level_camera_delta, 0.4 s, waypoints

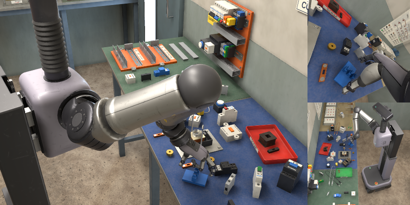R 131 733 733, 0 100 0, 93 0 -36, 81, tips 12 -10 103, 20 87 105, 6 88 105, -9 34 55. Base. Camera 792, 0 55 83, 100 0 0

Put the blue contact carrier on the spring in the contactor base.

R499540500500499500500t500500500i500501500m500500500r500500500 B500500500
